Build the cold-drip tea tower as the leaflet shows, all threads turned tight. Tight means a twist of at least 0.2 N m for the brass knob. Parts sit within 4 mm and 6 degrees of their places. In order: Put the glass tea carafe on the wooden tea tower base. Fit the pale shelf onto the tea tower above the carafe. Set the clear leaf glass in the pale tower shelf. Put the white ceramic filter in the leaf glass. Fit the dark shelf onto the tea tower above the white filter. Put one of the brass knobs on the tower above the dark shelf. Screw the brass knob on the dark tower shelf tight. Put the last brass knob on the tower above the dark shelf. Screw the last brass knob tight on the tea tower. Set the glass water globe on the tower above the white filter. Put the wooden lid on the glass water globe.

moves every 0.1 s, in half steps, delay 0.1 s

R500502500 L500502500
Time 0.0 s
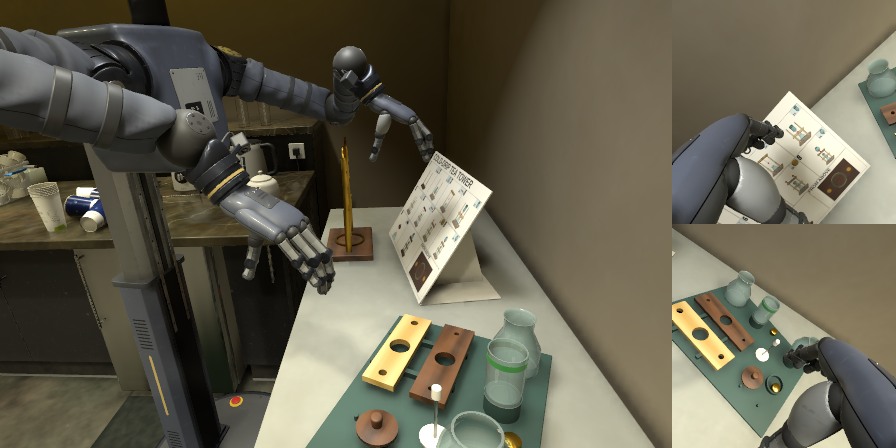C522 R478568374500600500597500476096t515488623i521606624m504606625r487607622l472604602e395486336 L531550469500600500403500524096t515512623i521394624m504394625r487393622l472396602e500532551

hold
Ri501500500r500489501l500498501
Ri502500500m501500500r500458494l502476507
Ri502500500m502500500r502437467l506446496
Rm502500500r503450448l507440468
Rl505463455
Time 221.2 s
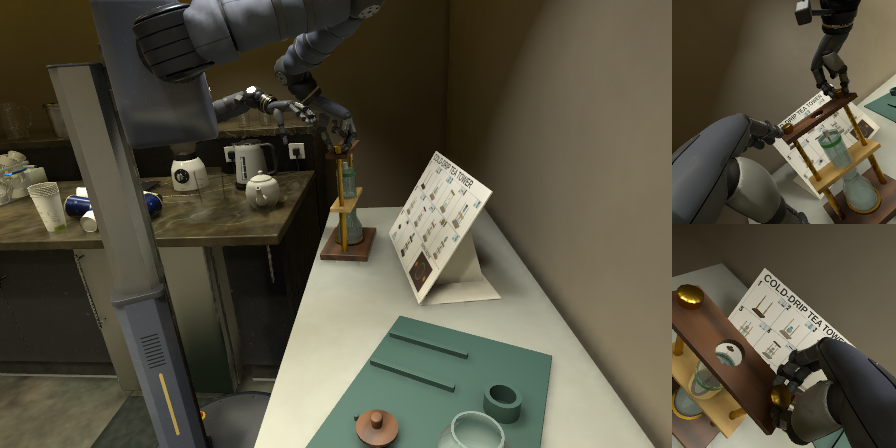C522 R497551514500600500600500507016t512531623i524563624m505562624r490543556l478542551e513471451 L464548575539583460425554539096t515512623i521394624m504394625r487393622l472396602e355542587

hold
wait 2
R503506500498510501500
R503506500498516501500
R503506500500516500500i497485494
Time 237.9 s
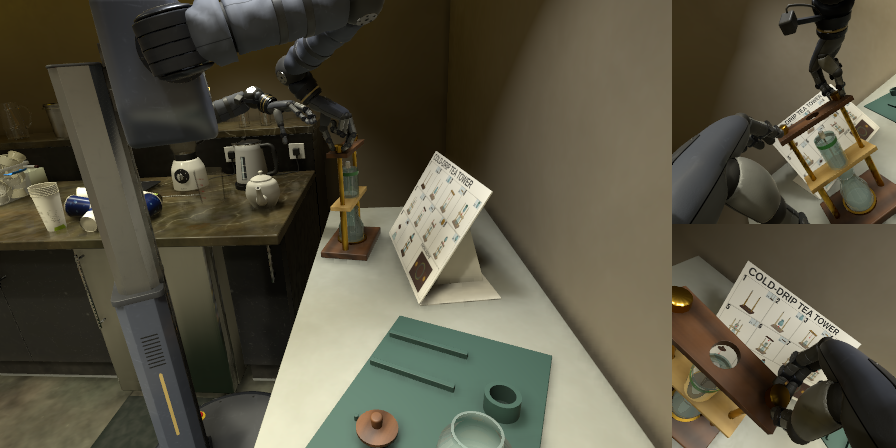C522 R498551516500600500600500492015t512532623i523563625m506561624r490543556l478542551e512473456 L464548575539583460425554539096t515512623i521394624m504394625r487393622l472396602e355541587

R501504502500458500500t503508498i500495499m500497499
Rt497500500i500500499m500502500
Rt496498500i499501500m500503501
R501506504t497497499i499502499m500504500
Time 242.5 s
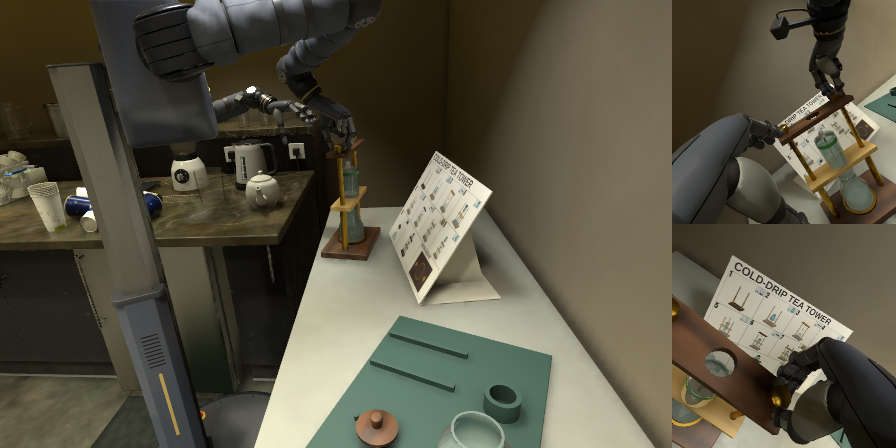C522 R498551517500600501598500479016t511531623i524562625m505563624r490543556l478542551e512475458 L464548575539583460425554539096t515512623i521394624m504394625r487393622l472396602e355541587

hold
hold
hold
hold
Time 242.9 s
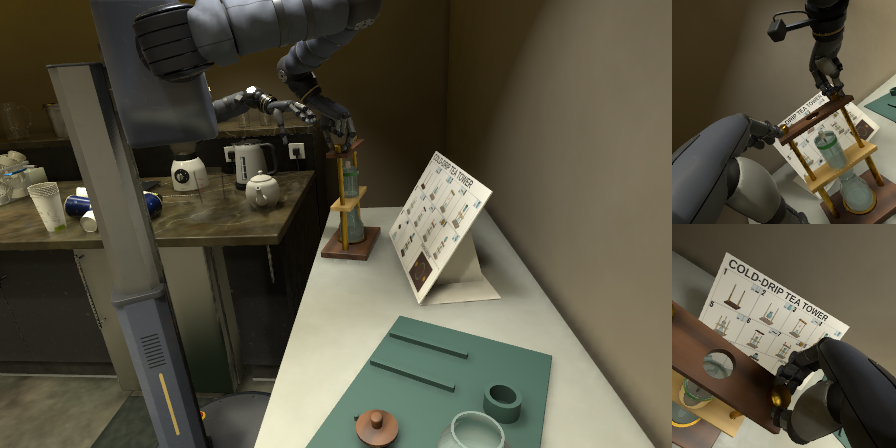C522 R497551517500600500597500476016t512531623i524562625m505563624r490543556l478542551e511475459 L464548575539583460425554539096t515512623i521394624m504394625r487393622l472396602e355541587

hold
R503508498500474500500
R503506498500450500500t513524491i497486495m500491496e507482467
R503506500500464500500t504509498i499495499m500497499
Rt496500500i500499500m500502500
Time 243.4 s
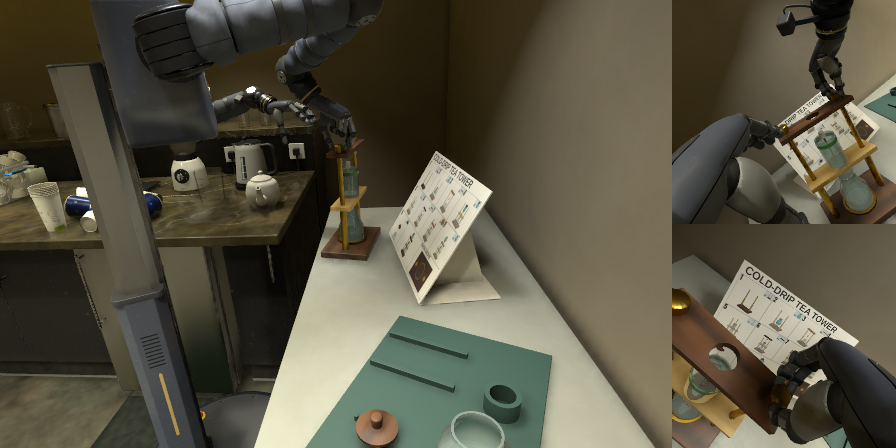C522 R497551517500600500600500495017t515531624i524564625m505562624r490543556l478542551e512473455 L464548575539583460425554539096t515512623i521394624m504394625r487393622l472396602e355541587

R502506503498498501500t496498499i500501499m500503500
R501506502t497498499i500502499m500504500
Rt499497499i500504500m500505500
R500504497t501495501i500505501m500504501r500499502l500498504
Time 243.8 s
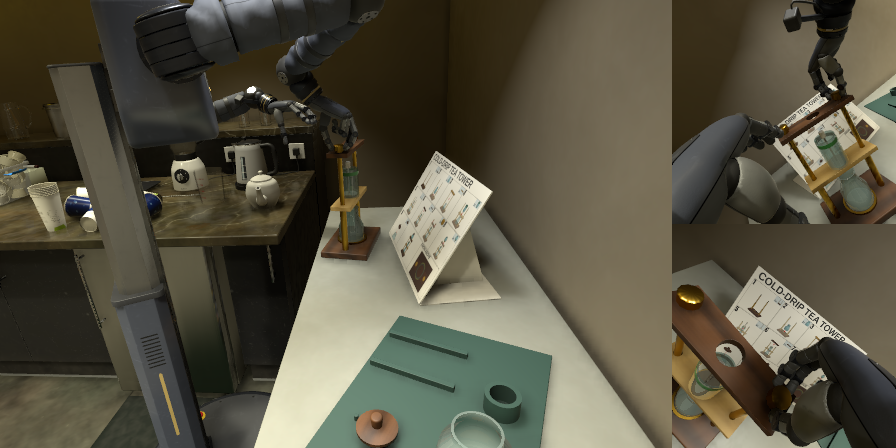C522 R498551517500600500600500500022t512528623i524565624m505565624r490543556l478542551e512473454 L464548575539583460425554539096t515512623i521394624m504394625r487393622l472396602e355541587

Rt503496501i500503501m501503501r500498506l500499503
Rt503498501r500499504l501498506
Rl500500503
Rr500500502l500500503
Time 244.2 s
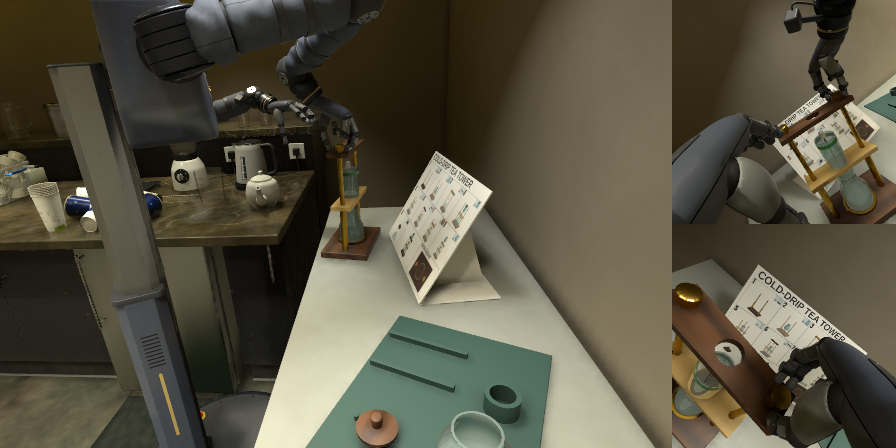C522 R498552517500600500600500500031t514523624i524569626m506569625r490541561l478540555e512473454 L464548575539583460425554539096t515512623i521394624m504394625r487393622l472396602e355541587

Rl500500502
Rr500500502
R500496497t500496500i500504500m500505500r500500502
R500476497t500488500i500513500m500513500r500500502l501500501
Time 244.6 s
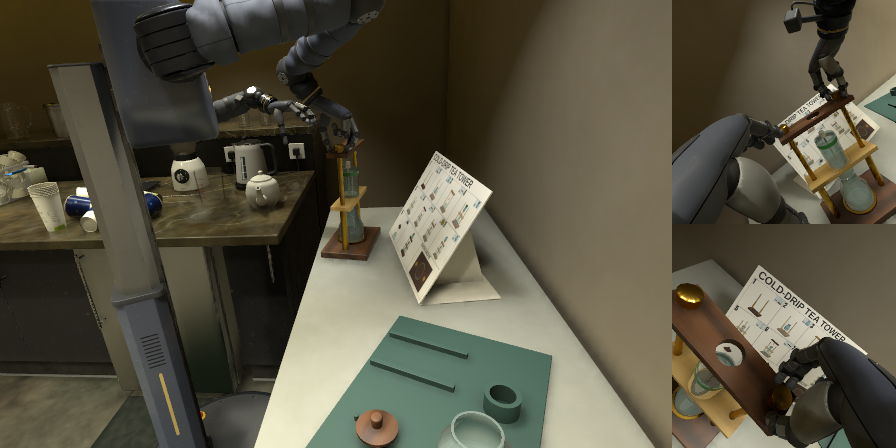C522 R498552517500600500600500500031t515524624i524569626m506569625r490541563l478540558e512473454 L464548575539583460425554539096t515512623i521394624m504394625r487393622l472396602e355541587

R504458489t500482500i500518500m500518500
R514476456500504500500r500499502
R527508421500508500500l500499501e513494426
R539532403500510500500e515504412
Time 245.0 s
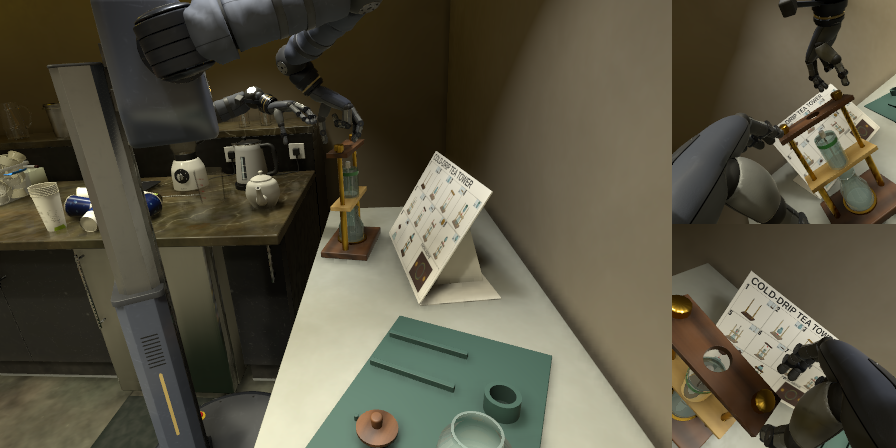C522 R499546513500600500600500499064t515508624i524586626m506586625r490541565l479540559e513469449 L464548575539583460425554539096t515512623i521394624m504394625r487393622l472396602e355541587

R544540404501508502500e511512405
R547544407500508500500e507518405
R546544410500510500500e500520406
R548542412500510500500e493518404
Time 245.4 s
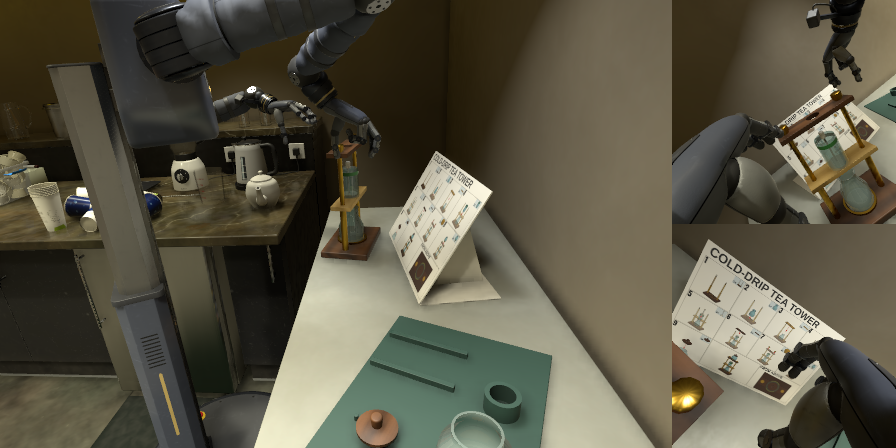C522 R508553492500600501600500493068t515505624i524588626m506588625r490540566l479539560e516472429 L465548574539583460425554539096t515512623i521394624m504394625r487393622l472396602e355541587

R548542412500508500500e486522401
R548540409499508498500e480536396
R545538406499508498500e469552389
R540534402500508500500e455552385
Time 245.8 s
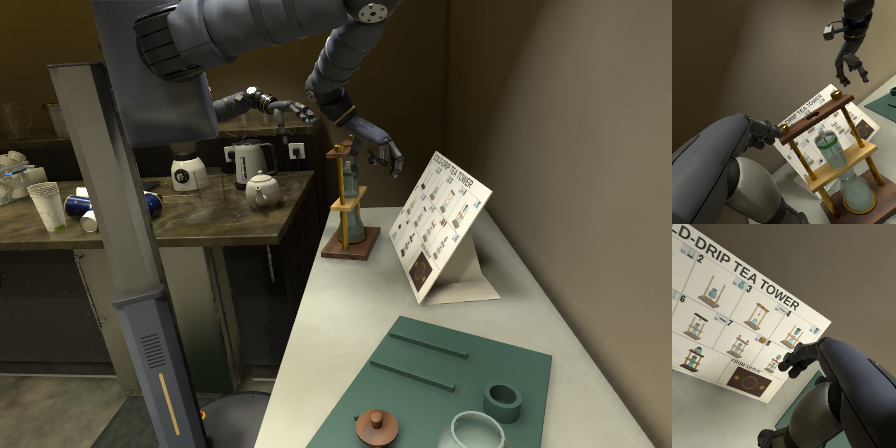C522 R519562473500600501599500486068t515505624i524588626m506588625r490540566l479539560e513478407 L464548575539583460425554539096t515512623i521394624m504394625r487393622l472396602e355541587

R535530399500508500500e443544385
R526526398500508500500e433536392
R520524396499508498500e424532400 Le501500502
R514522395499506498500
